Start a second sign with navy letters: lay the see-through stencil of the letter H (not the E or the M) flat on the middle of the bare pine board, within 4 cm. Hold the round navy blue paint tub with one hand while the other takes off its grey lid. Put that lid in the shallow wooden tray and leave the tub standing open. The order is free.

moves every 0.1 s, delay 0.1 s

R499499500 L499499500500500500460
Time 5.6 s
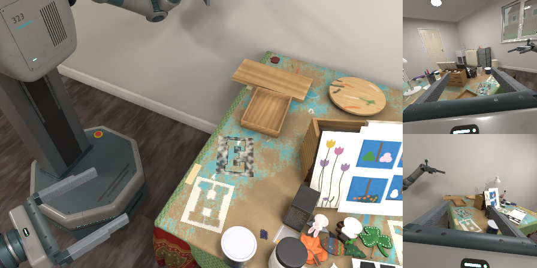C549 R457645337578507562562499422128e334673331 L526624505531507405405500469128e451680594

L499502496501500499460
L498505489503500498460
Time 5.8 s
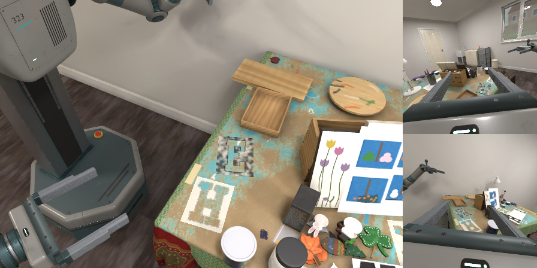C549 R457645337578507562562499422128e334673331 L526624505531507405405500469095e451680594

L497513475506501495460
L496521459510502492460
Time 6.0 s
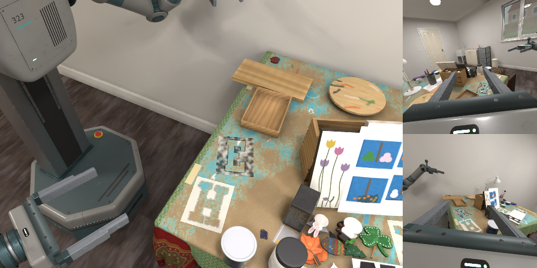C549 R457645337578507562562499422128e334673331 L526626503532508405405502469068e451680594

L496528446513502490460
L496532437515502488460
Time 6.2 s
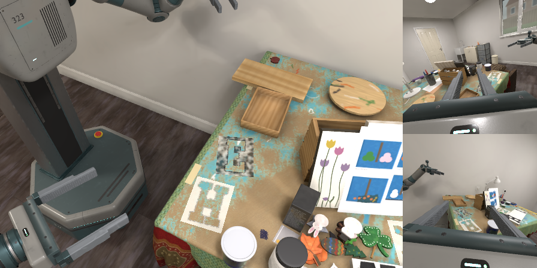C549 R457645337578507562562499422128e334673331 L526629495531513406405508470029e453680593

L496534434516502487486e528496478
L495535432517502487500e531499471
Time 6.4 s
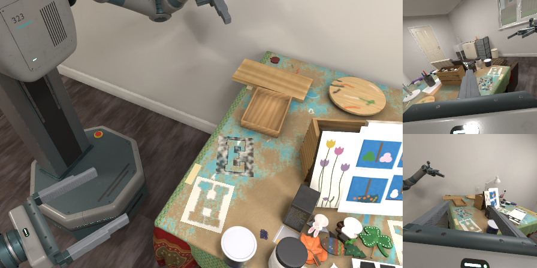C549 R457645337578507562562499422128e334673331 L525637482531520407406520473000e458679589

L495535432517502487500e533502463
L495535432517502487500e533504455
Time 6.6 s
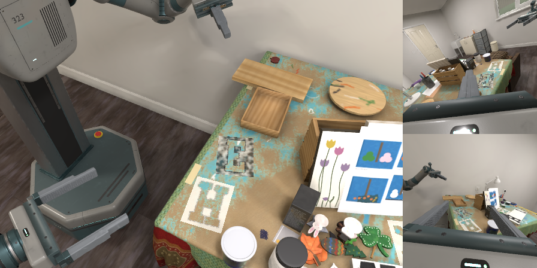C549 R457645337578507562562499422128e334673331 L524643470531527409407529477000e463679584

L496535432517502487500e532507448
L496534432517502487500e531508442
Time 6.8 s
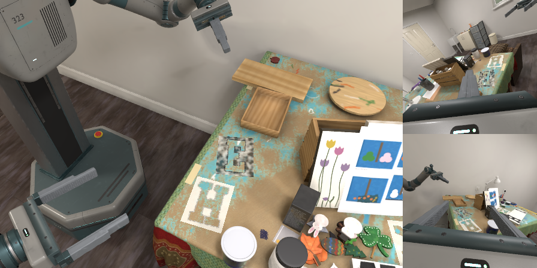C549 R457645337578507562562499422128e334673331 L524647462532532411409536480000e466679580

L496534432517502487500e528509437
L496534433517502487500
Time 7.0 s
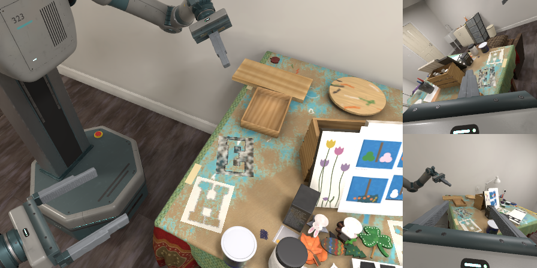C549 R457645337578507562562499422128e334673331 L524655448534539415412546486000e473681566

L496534433517502487500
L497535433518502487500
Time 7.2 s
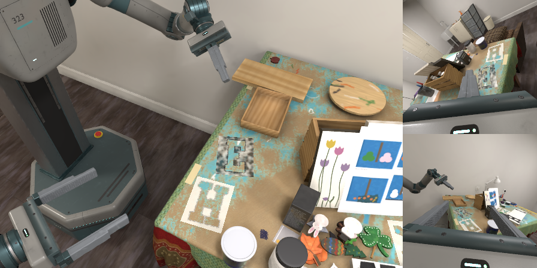C549 R457645337578507562562499422128e334673331 L523659439536543417415552490000e475682560

L497535433518502487500
L497534433518502487500
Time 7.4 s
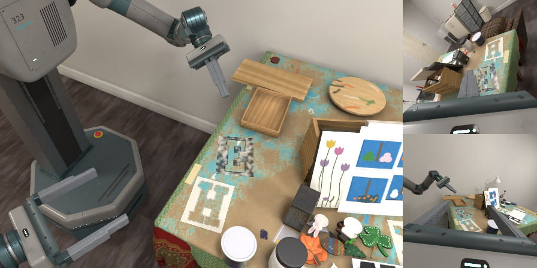C549 R456645337578507562562499422128e334673331 L523665428538549421419558497000e479683549

L497534433517502487500
L497533433517502486500
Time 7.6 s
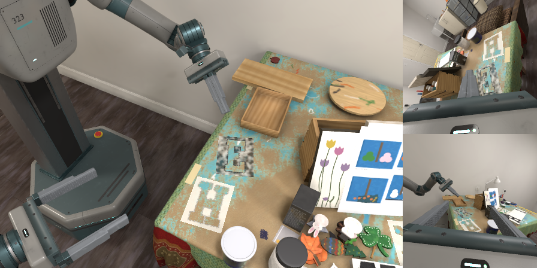C549 R456645337578507562562499422128e334673331 L523671417541554426423564504000e481683538

L497534433517502486500
L497533433517502486500
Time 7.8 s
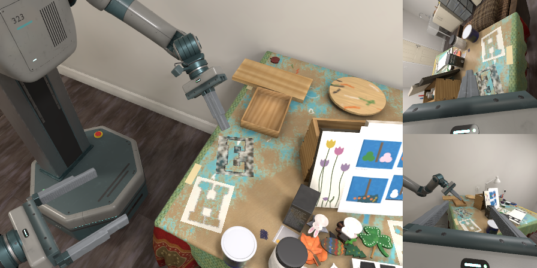C549 R456645337578507562562499422128e334673331 L522677405544557431429569512000e482683527

L497533434517502487500e494492427
L497533433517502487500e499480430
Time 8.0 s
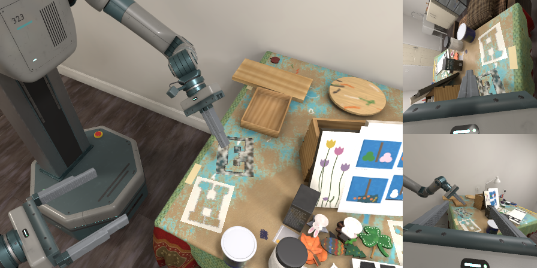C549 R456645337578507562562499422128e334673331 L522683394548560436434573519000e482682515

L497532435517502488500e508464436
L498530438516502488500e512452439
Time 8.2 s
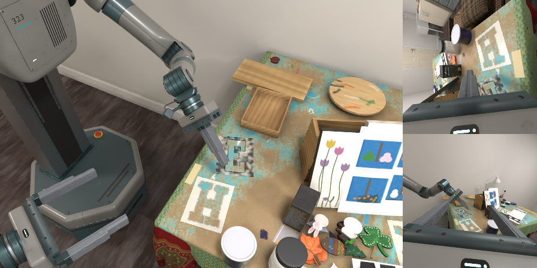C549 R456645337578507562562499422128e334673331 L521688383551563441440575528000e481680503

L500525449513501489500e508455446
L500519463510501491500e502466456
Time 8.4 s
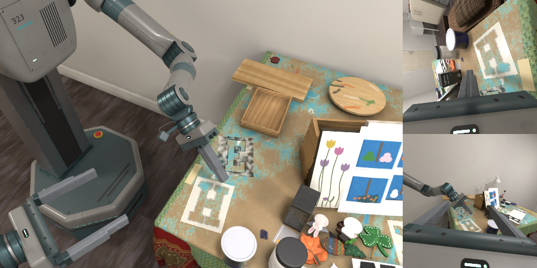C549 R456645337578507562562499422128e334673331 L521694372555564447445576535000e484672493

L500511478e499479471
L500504490e499489484
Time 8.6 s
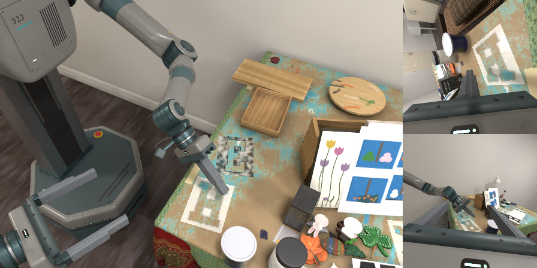C549 R456645337578507562562499422128e334673331 L521697365559564450450577540000e484664483

L500501497501500499500e498496492
L500499500
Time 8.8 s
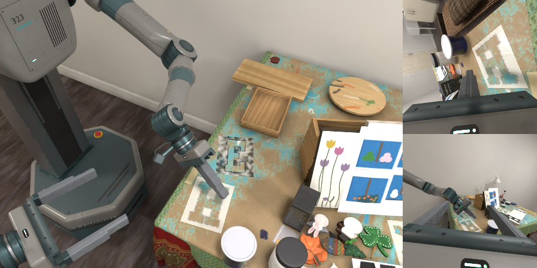C549 R456645337578507562562499422128e334673331 L521698364559564451451577541000e484664482

hold
hold
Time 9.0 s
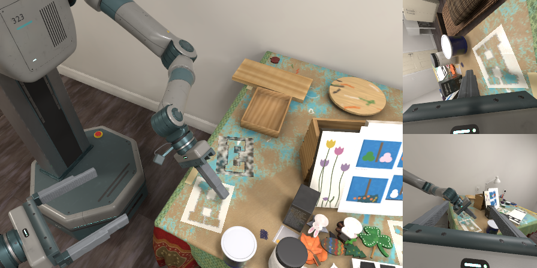C549 R456645337578507562562499422128e334673331 L521698364559564451451577541000e484663482

hold
hold
L499498501
L499498502
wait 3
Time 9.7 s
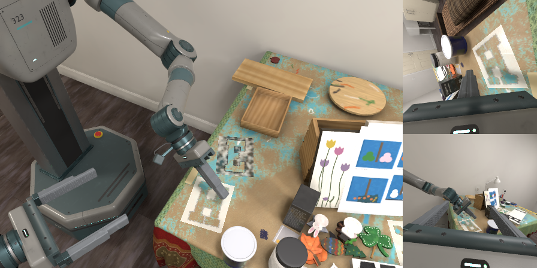C549 R456645337578507562562499422128e334673331 L521698364559564451451577541000e484663482

L500505500
L500512500e499500498
L500522499e500499498
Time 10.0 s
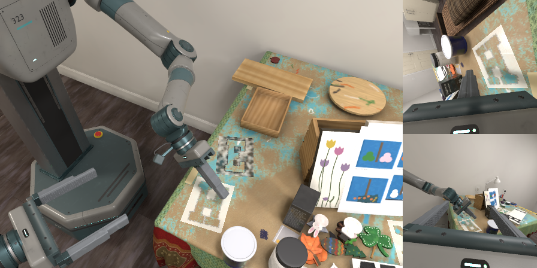C549 R456645337578507562562499422128e334673331 L521698364559564451451577541000e484664482

L501527500e500499498
L501527500e500499498
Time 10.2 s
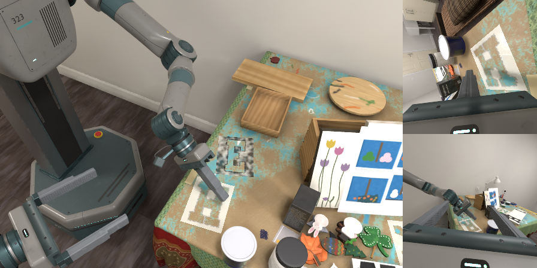C549 R456645337578507562562499422128e334673331 L521702364559564451451577541000e484664482

L501523501e499499498
L500517501e499499498
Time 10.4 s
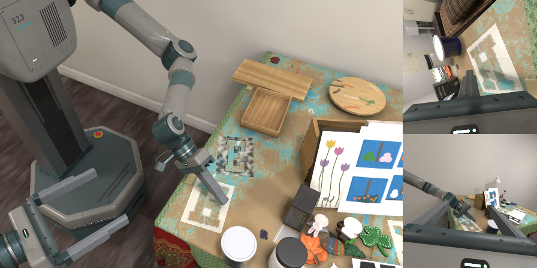C549 R456645337578507562562499422128e334673331 L522706364559564451451577541000e484664482

L499511501
hold
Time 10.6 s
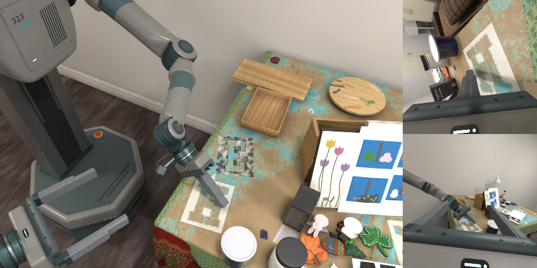C549 R456645337578507562562499422128e334673331 L522710363559564451451577541000e484663482

L499502501
hold
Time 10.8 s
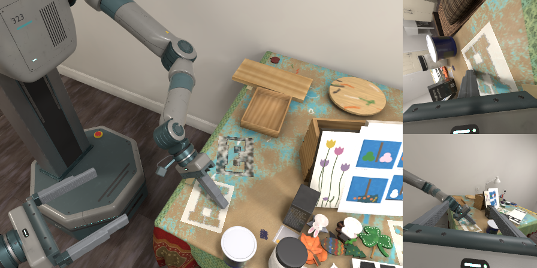C549 R456645337578507562562499422128e334673331 L522711364560564451451577541000e484663482

hold
L496501503500501501500
L491501506
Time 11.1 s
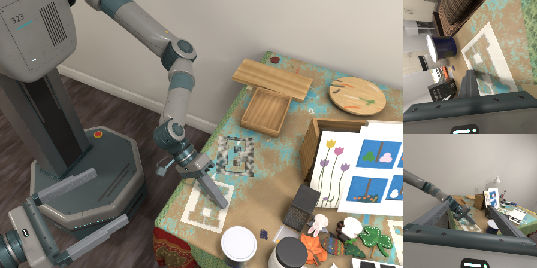C549 R456645337578507562562499422128e334673331 L522711364560564451451577541000e484663482

L482502510500502501500e505499508
L475502514501503501500e508497511
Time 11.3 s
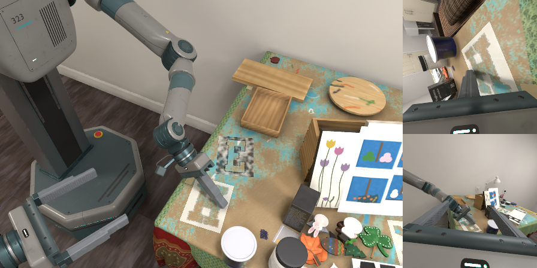C549 R456645337578507562562499422128e334673331 L521711364559564450451577541000e484664482

L469501517501504501500e509497515
L466501519501506501500e509498517
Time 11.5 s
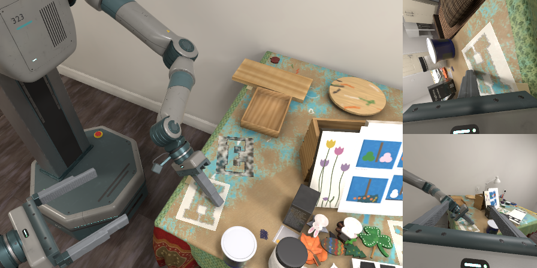C549 R456645337578507562562499422128e334673331 L516711366558564449452577542000e486663486

L465501519501507500500e509498518
L466502517500508500500e508498517
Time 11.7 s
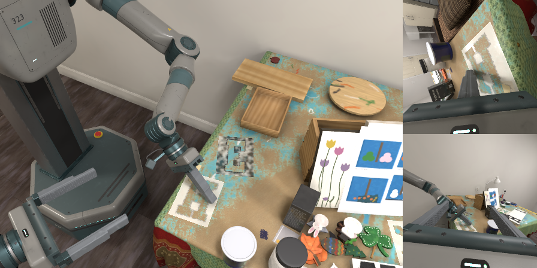C549 R456645337578507562562499422128e334673331 L512711368557564448453577543000e487663487

L472502514500507501500
L480502510501505501500
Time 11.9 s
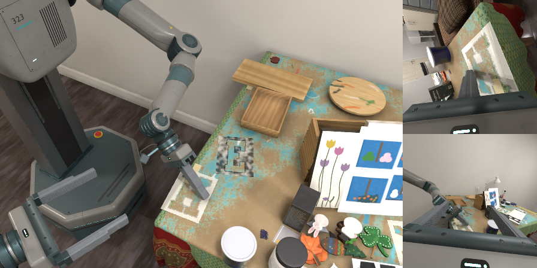C549 R456645337578507562562499422128e334673331 L506711371555563446455577545000e489663491

L488502507501503501500
hold
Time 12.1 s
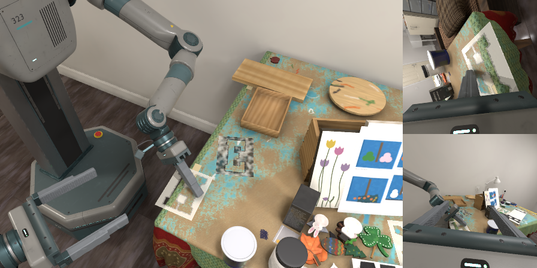C549 R456645337578507562562499422128e334673331 L503711373553563444457577546000e489662493

hold
hold
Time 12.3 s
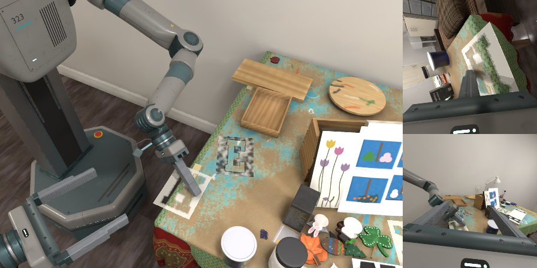C549 R456645337578507562562499422128e334673331 L501711373552564443457577547000e490662493

hold
L498495502
L496488503
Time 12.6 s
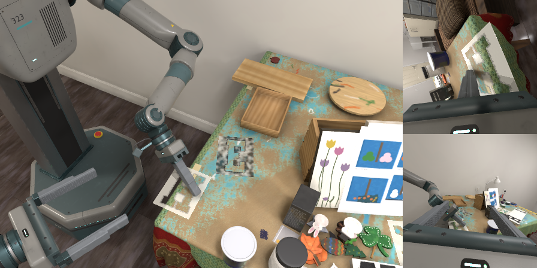C549 R456645337578507562562499422128e334673331 L501711373552564443457577547000e490662493

L490478505499498499500e508479494
L482472508497495496500e514457485
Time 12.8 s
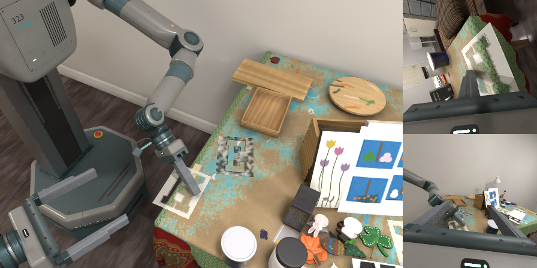C549 R457645337578507562562499422128e334673331 L501709374552564443457577547000e491660493

L475476511495493494500e516432471
L473485513495492493500e510421458
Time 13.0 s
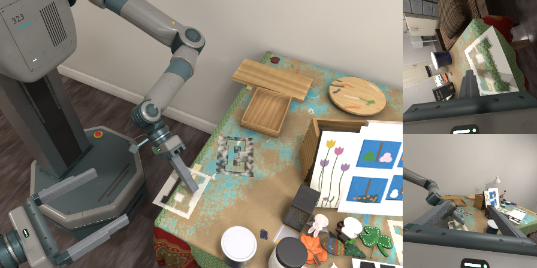C549 R457645337578507562562499422128e334673331 L499705374554562444457578545000e492657492

L475491515495491492500e500425451
L477494516495490492500e490440450
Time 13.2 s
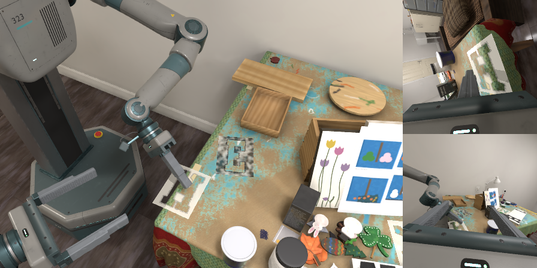C549 R456645337578507562562499422128e334673331 L494702376559558444459581541000e495644486

L469494520493487489500e476460442
L456494526490483486540e460483432
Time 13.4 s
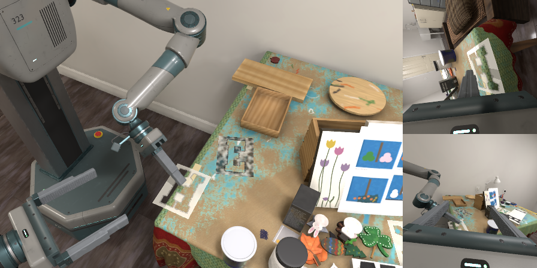C549 R456645337578507562562499422128e334673331 L490702378564554445460584536000e494633478

L449498528488482484500e451505432
L452502525488483484500e448524441
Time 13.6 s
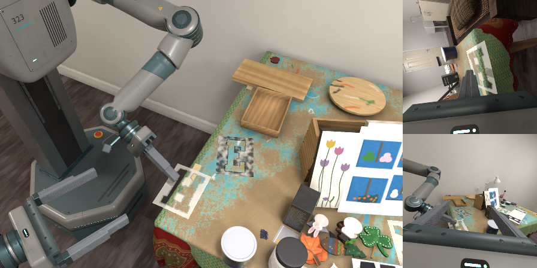C549 R457645337578507562562499422128e334673331 L484701382572546448464589529012e489629468

L466510518491486487500e456528457
L483519510494491492500e467528473
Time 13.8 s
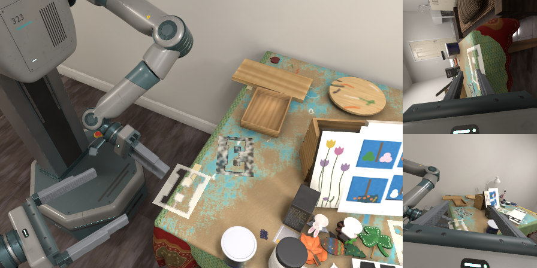C549 R456645337578507562562499422128e334673331 L475701386581536453470593519040e480631458

L495522504497495496500e480518485
L501520501
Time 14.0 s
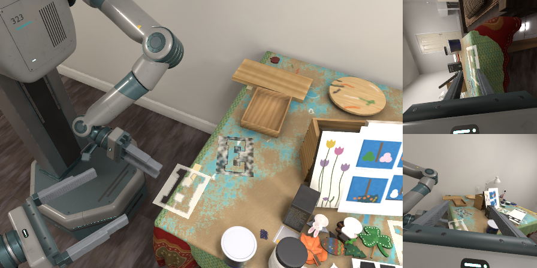C549 R456645337578507562562499422128e334673331 L471704388585529457474596513040e474636452

L502513500
L501507500
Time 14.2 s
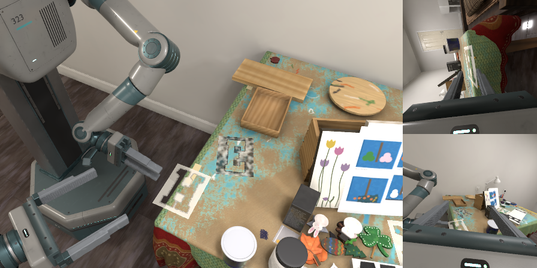C549 R457645337578507562562499422128e334673331 L472708388586527458475596512040e472638451

hold
hold
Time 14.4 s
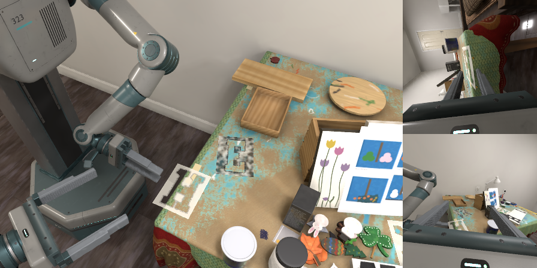C549 R456645337578507562562499422128e334673331 L472710388587527458475596512040e471639451

hold
L504500499
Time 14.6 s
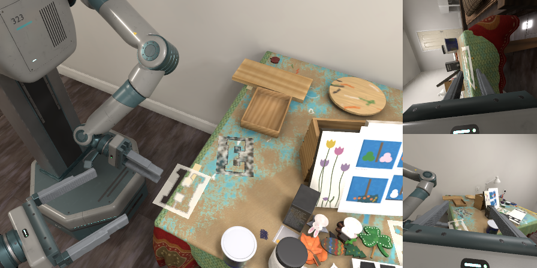C549 R456645337578507562562499422128e334673331 L472710388586528458475596512040e471640451

L508500497
L514501494
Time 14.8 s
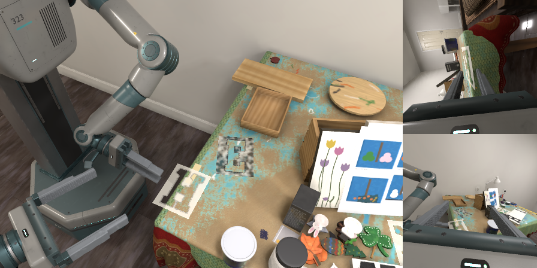C549 R456645337578507562562499422128e334673331 L472710388586528458475596512040e471640451

L518501493
L518501493e503494501
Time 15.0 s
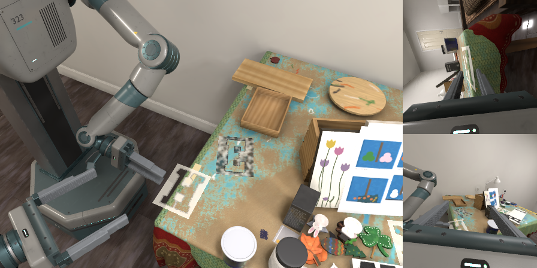C549 R456645337578507562562499422128e334673331 L476710386587528458475596512040e472639451

L515500494
L508500496
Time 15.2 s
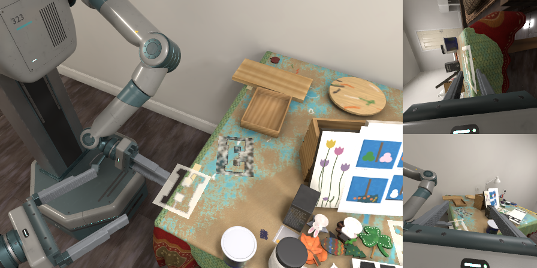C549 R456645337578507562562499422128e334673331 L478711385587528458475596512040e473638451

hold
hold
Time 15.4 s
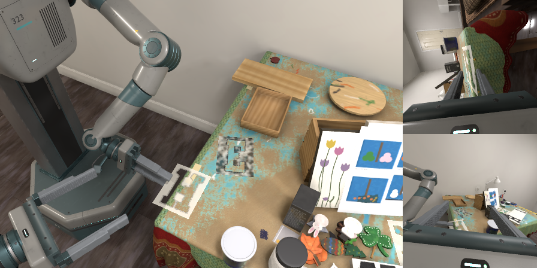C549 R456645337578507562562499422128e334673331 L480711384587528458475596512040e473637451

L500499501500500500460
hold
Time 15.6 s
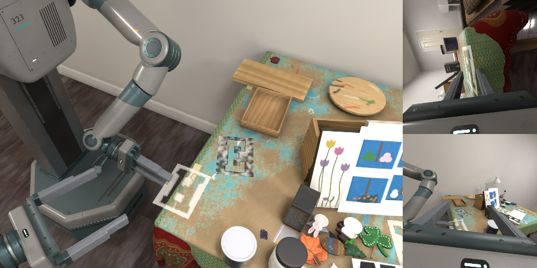C549 R456645337578507562562499422128e334673331 L480711384587528458475596512040e473637451

hold
hold
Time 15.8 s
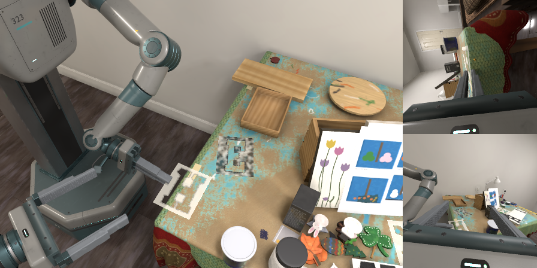C549 R456645337578507562562499422128e334673331 L480711384587528458475596512002e473637451

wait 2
L500494501
L500488501
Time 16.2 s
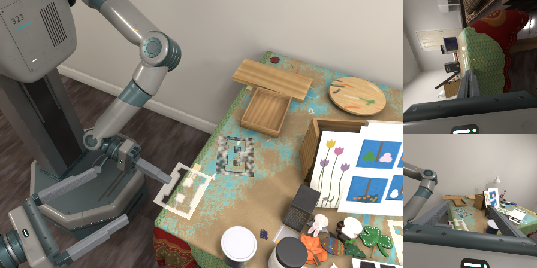C549 R456645337578507562562499422128e334673331 L480711384587528458475596512002e473637451

L502476502499500499500
L506465502499499498500
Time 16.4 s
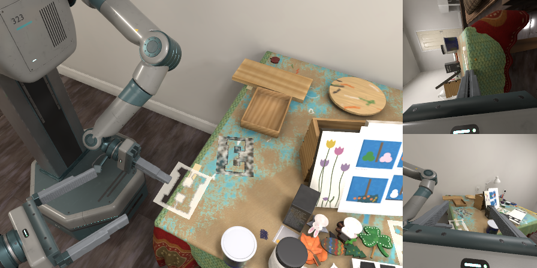C549 R456645337578507562562499422128e334673331 L480710384586528458475596512002e473636451

L511452503499498497500
L516443504498497495500
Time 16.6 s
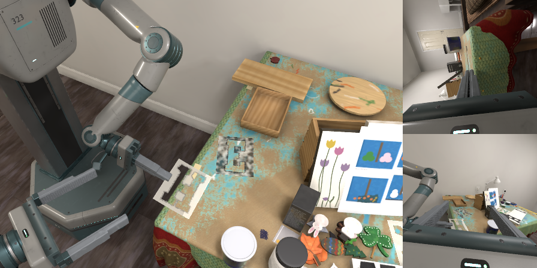C549 R456645337578507562562499422128e334673331 L480705384587527458476596512002e475633452

L519440504497497494500
L519442504497497494500e506456502
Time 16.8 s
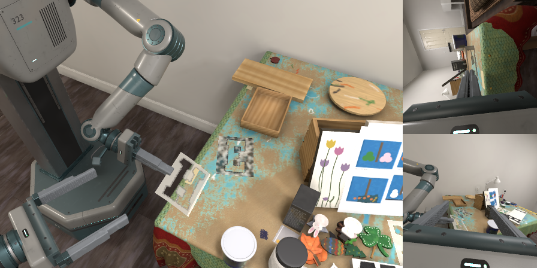C549 R456645337578507562562499422128e334673331 L483696385588525459477597511002e477627453

L516453504497497495500e499457497
L511465503498497496500e498466497
